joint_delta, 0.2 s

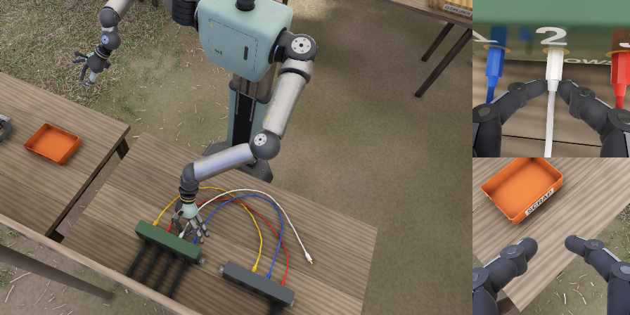R joints 104 118 -114 132 -48 -43 -150, 399 -583 1107, 58 -41 -71, -57 -82 1, 25, tips 0 -22 145, 23 102 129, 0 21 147, -23 101 131. L joints 74 13 -112 68 -49 -40 -124, 688 117 896, 56 19 -81, 11 -98 -15, 9, tips 0 15 144, 23 -94 136, 0 -11 145, -23 -94 136. Torso joints 890. Base. Camera 949 423 2148, -46 -20 -86, -49 87 6

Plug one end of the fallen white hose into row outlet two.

R500499499499500500500499t500500500i500500500m500500500r500503497 L504506513522469483530522t500509501i500491493m500489501r500492493 B500500500
